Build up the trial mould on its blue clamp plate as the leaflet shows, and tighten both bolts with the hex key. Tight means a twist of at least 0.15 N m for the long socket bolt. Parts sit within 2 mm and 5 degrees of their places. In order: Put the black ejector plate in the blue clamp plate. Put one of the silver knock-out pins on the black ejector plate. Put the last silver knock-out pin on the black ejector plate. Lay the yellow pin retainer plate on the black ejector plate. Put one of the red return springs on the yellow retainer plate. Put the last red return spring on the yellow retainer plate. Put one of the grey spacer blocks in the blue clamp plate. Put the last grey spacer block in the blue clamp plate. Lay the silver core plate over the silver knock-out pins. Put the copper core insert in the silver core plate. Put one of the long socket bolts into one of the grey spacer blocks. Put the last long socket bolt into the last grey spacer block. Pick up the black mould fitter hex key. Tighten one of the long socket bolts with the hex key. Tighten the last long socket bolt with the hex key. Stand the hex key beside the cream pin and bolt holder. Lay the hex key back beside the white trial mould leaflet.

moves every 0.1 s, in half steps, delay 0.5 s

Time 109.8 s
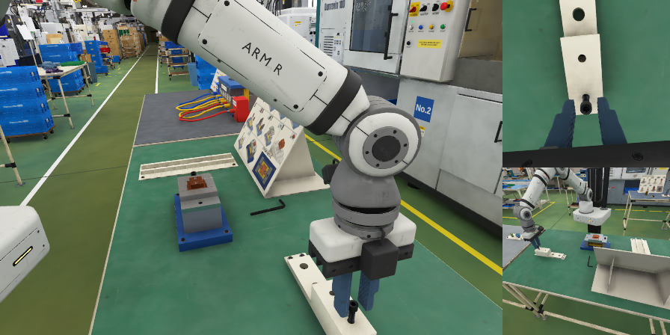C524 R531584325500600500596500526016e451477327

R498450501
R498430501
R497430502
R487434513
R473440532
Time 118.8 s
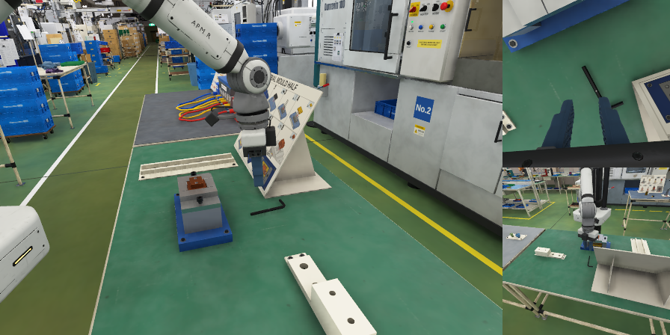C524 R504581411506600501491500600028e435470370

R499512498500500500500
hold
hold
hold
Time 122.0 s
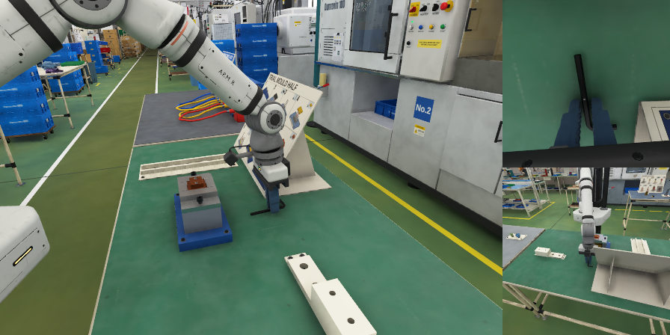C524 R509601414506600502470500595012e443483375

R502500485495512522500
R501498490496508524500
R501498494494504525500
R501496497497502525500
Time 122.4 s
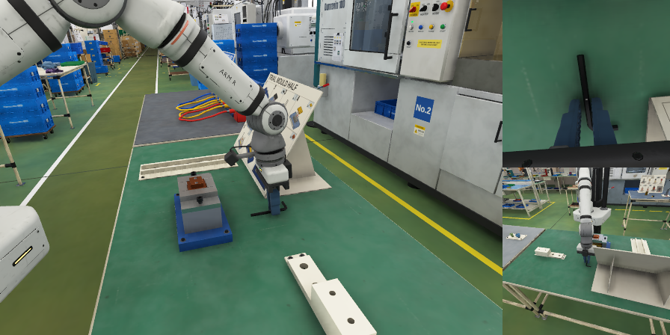C524 R510601410503600501479500598012e445484373

R499498498495500527500
R499498498497500525500
R499498498496500524500
R500498500497500518500
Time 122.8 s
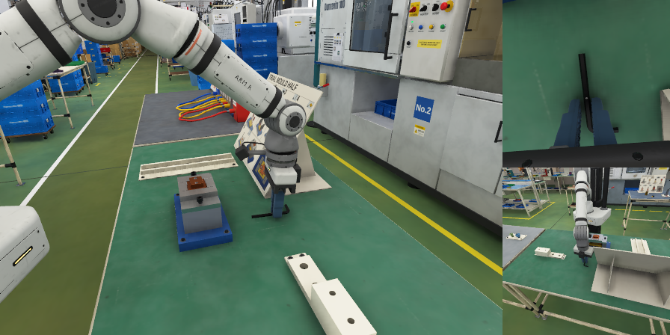C524 R511600408487599498486500599012e449491372

R500498500
hold
hold
hold
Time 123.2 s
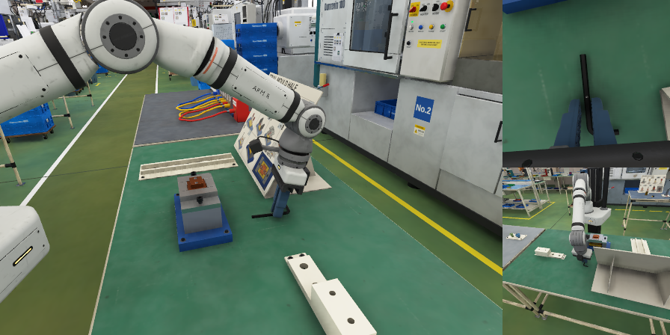C524 R511600408470595496486500599012e454502372

hold
hold
R498504501
R499508503
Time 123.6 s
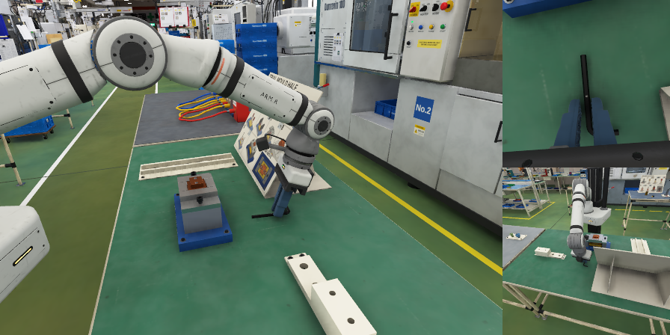C524 R511600408466594495486500599012e455505373

R500512504
R500500500
hold
hold
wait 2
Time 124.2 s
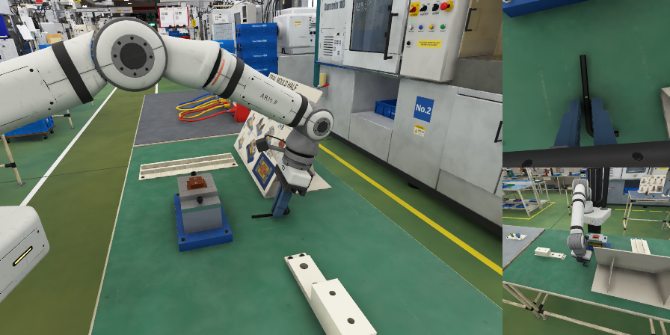C524 R510600408466594495486500599012e455506373

hold
hold
R500498500500500500488
hold
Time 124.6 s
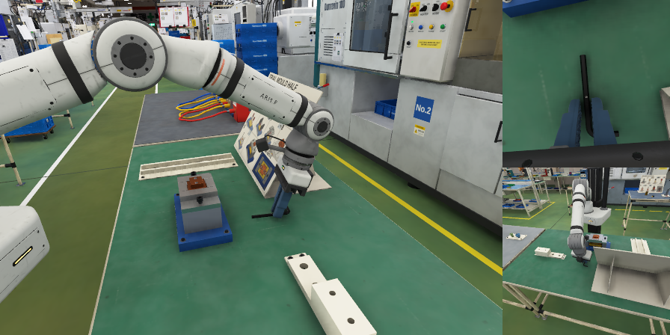C524 R511600408466594495486500599012e455505373

hold
R500500500
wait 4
R505478485491508496500
R509456466480518494500
R514444444466532491500
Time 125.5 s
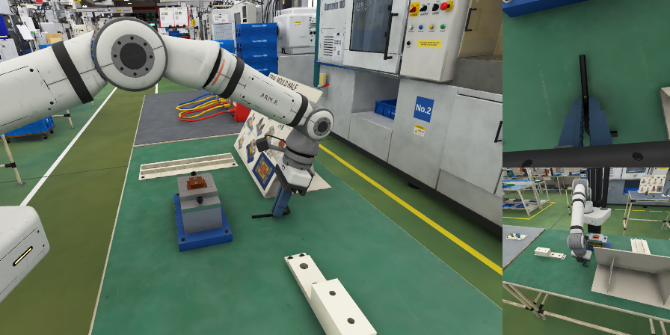C524 R511600408466594495486500599006e455505373

R517452430456542487500
R521460425450546484500
R520462423448546481500
R519466426448546478500
R518468427449546476500
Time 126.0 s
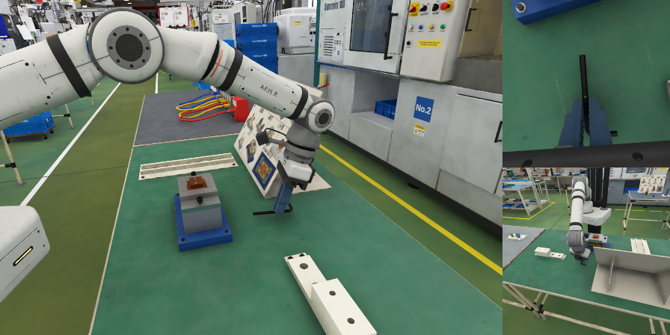C524 R512593402468594487497512599006e454501371

R519472429450544473500
R517472430449542471500
R518472432449542468500
R517472433450540466500
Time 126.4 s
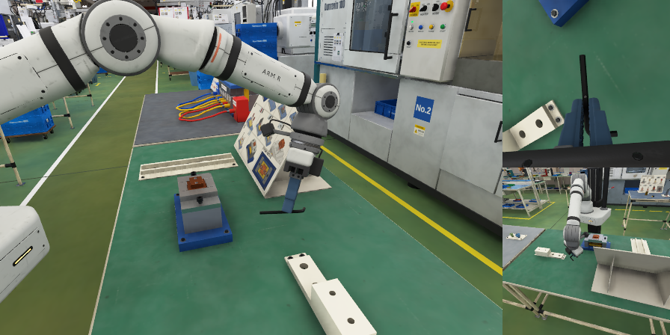C524 R516586387472589465531543585006e454499370

R517472433453538463500
R516474435452538462500
R516474435453536459500
R514478437453534459500
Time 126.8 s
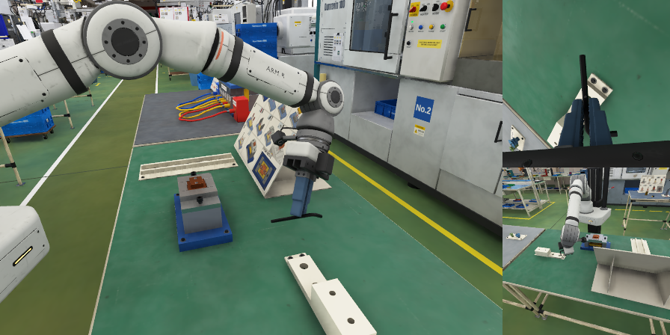C524 R520580373475579443562558553006e455501369

R514478437453532456500
R515480438453530456500
R515482441455528455500
R511488446460524459500
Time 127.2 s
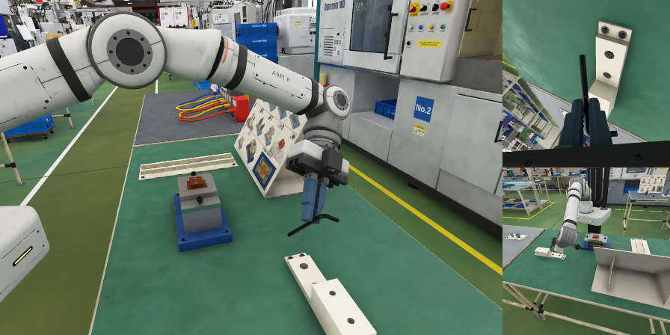C524 R524575360477563426586549514006e457505368

R508498457468518468500
R507510470480510480500
R505510485489504490500
hold
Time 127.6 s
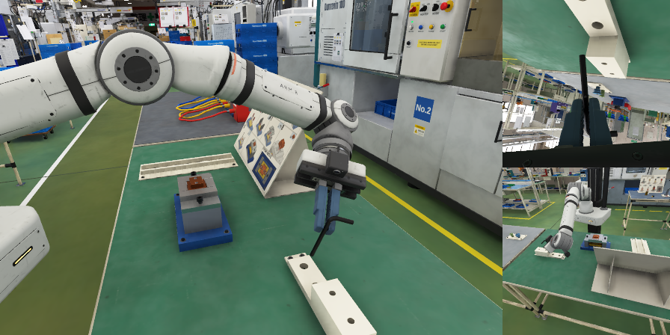C524 R527571347476545414597520484006e460511366

hold
hold
R499502498
R497504495
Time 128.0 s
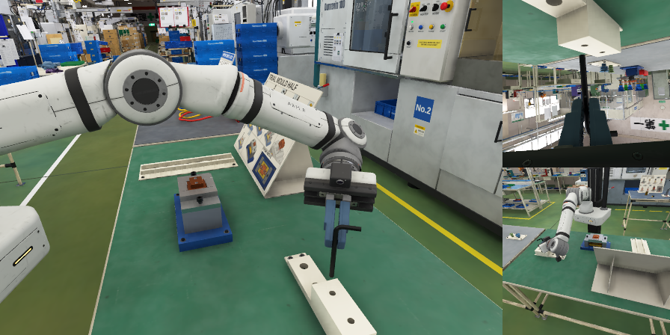C524 R528572340475534409596500473006e462516364

R496506490
R498506489
R498506489
R496504490
R497506492
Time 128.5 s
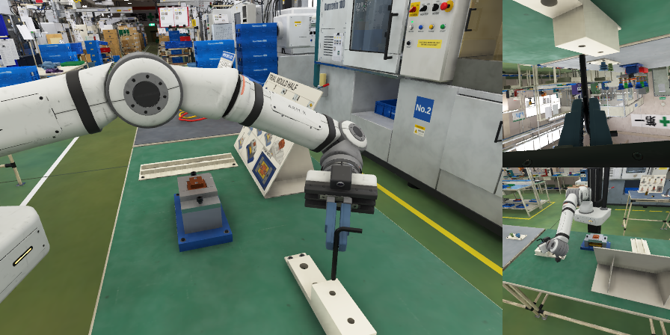C524 R528572340475534409596500473006e462516364

R500508496
R499512498501500502500
R500512500
R500512500
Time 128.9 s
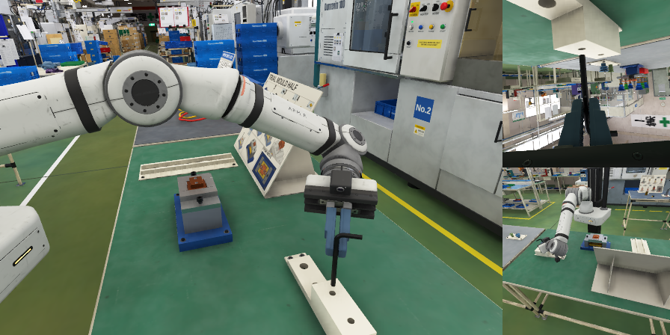C524 R528574338475534409596500474006e462515363

R500500500
hold
hold
hold
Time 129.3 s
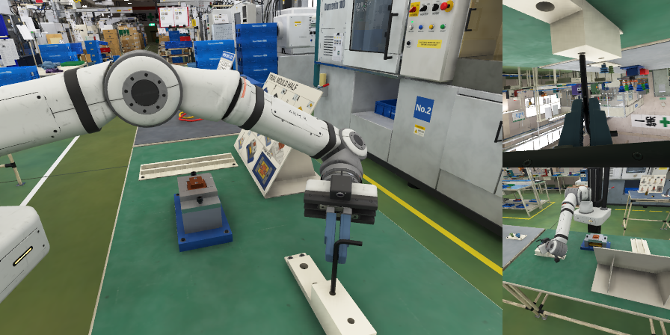C524 R527575337475534410596501473006e462516362

hold
hold
R500498500
R500494500
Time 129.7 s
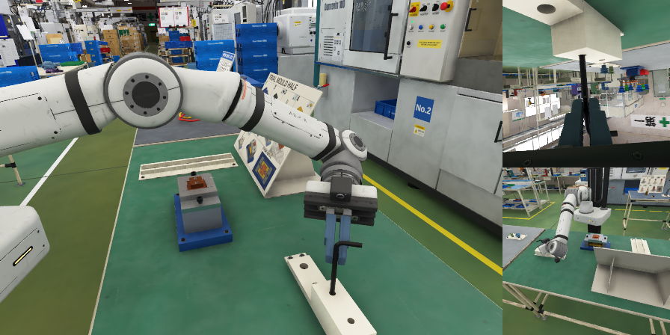C524 R528575337475534409596501473006e462516362

R500490500
R499490498
hold
R499502498
R499508498
R499512498
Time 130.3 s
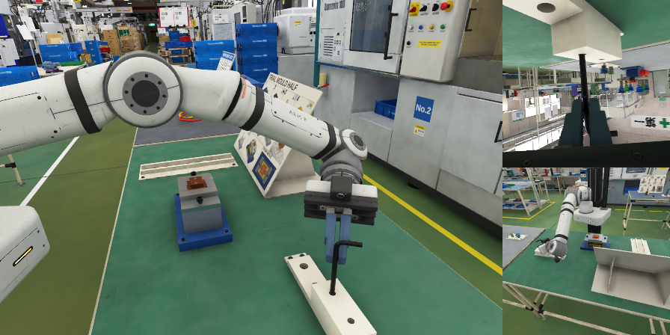C524 R528575337475534410596501473006e462516362

R500512500
R500512500
R498512501
R498512501
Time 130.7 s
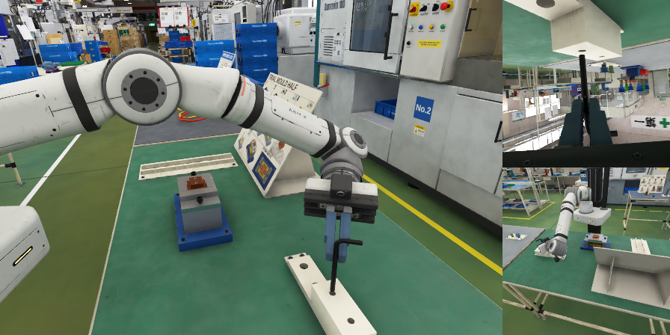C524 R527575337475534410596501473006e462515362

R500512500
R500512500
R500512500
R500510500
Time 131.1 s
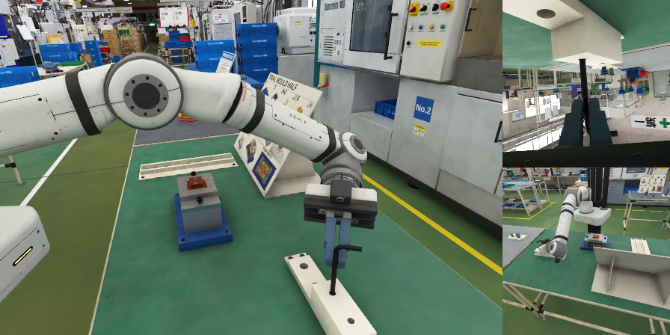C524 R527577337475534410596501473006e463517362

R500510500
R500512500
R500512500
R500512500
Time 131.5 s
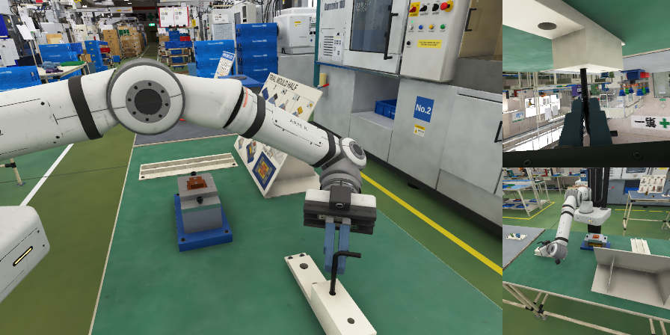C524 R527580337475534410596501473006e463519362

R499512498
R497512499
R498512501
R500510500
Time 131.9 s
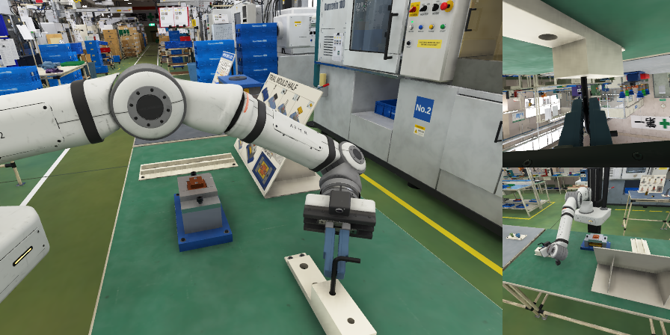C524 R527582337475534410596501473006e463521362

R500512500
R500510500
hold
R500500500
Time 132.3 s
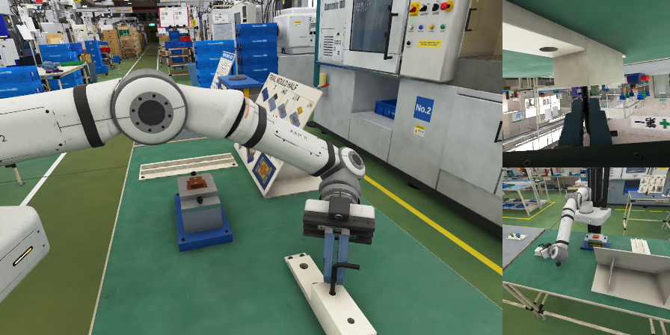C524 R527585337475534410596501473006e463523363

hold
hold
R500500500500500500518
hold
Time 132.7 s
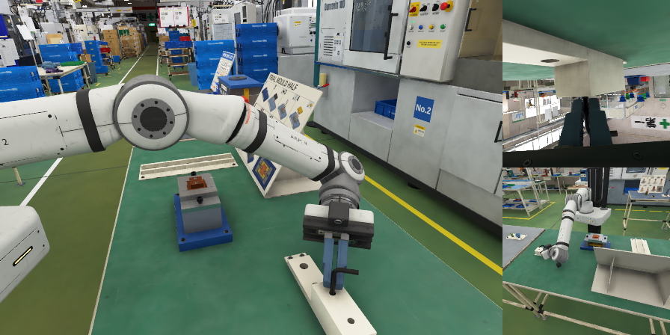C524 R527587337475534409596501473006e463525363

hold
hold
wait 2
R503494512
R509484537
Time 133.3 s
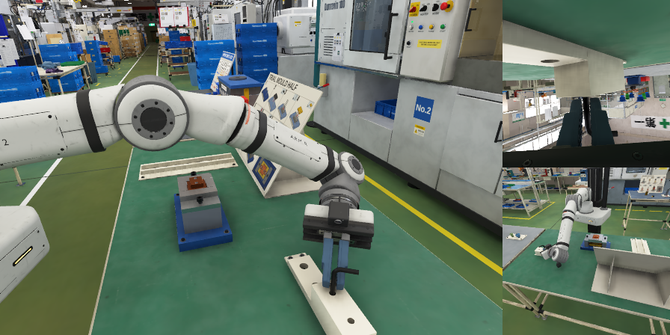C524 R527587337475534409596501473018e463525363

R516470551506502491500
R523456540521506473500
R523450518532514456500
R517460501537522450500
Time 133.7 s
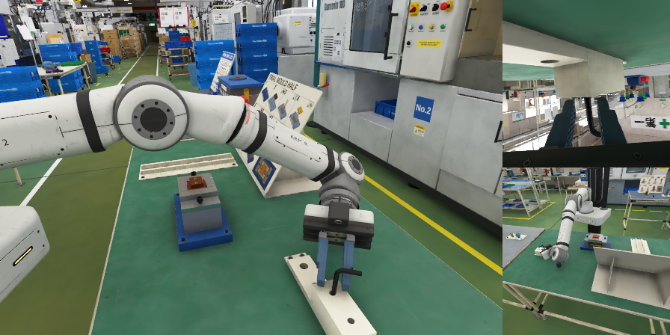C524 R527587337475534409596501473024e463525363

R510478494538530452506
R507484489539536454500
R504486488540540455500
R500490488537544458500
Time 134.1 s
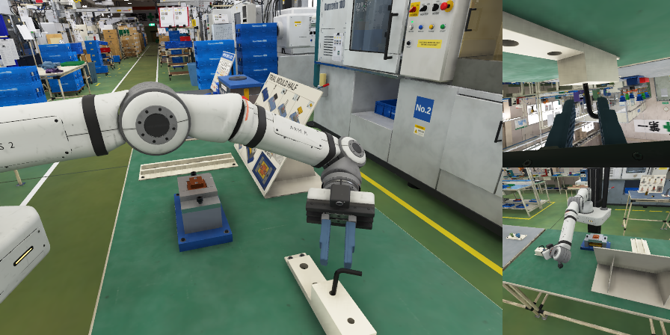C524 R531580345477545414595492471024e462520364

R498492489535548461500
R495492489534550464500
R495492489534552467500
R493492488533556470500
